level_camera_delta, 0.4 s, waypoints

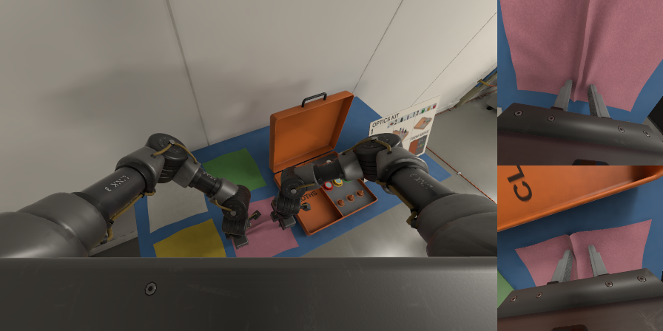R 130 788 229, 0 100 0, 36 0 -93, 31. L -41 788 164, 0 100 0, 36 0 -93, 31. Base. Head 0 57. Camera 801, 0 84 54, 100 0 0

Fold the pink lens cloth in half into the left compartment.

R500504502500500500491 L499502500500500500492 E496499
